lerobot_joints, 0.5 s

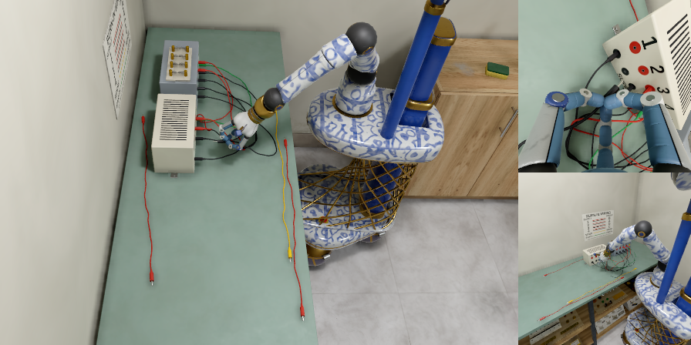R joints -75 34 -43 115 11 7 86, 529 287 100, 61 8 -79, 50 -81 30, 2, tips 0 -9 133, 6 4 129, -7 7 133. Torso joints 487. Base. Camera 438 1528 1397, -2 -65 -76, -100 -6 7
{"j1.pos": -74.8, "j2.pos": 34.4, "j3.pos": -43.1, "j4.pos": 114.7, "j5.pos": 10.8, "j6.pos": 6.9, "j7.pos": 86.5, "grip.pos": 1, "thumb_x.pos": 0.0, "thumb_y.pos": -9.2, "thumb_z.pos": 132.6, "index_x.pos": 6.3, "index_y.pos": 3.6, "index_z.pos": 129.3, "middle_x.pos": -7.4, "middle_y.pos": 6.5, "middle_z.pos": 133.3, "t1.pos": 487.1, "forward.pos": 0.0, "left.pos": 0.0, "turn_left.pos": 0.0}

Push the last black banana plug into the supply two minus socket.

{"j1.pos": -60.1, "j2.pos": 41.9, "j3.pos": -32.3, "j4.pos": 108.3, "j5.pos": 11.9, "j6.pos": 2.7, "j7.pos": 83.3, "grip.pos": 0, "thumb_x.pos": 0.0, "thumb_y.pos": -3.1, "thumb_z.pos": 129.7, "index_x.pos": 3.3, "index_y.pos": 1.7, "index_z.pos": 128.5, "middle_x.pos": 0.6, "middle_y.pos": -0.4, "middle_z.pos": 127.4, "t1.pos": 487.1, "forward.pos": -0.1, "left.pos": 0.0, "turn_left.pos": 0.0}
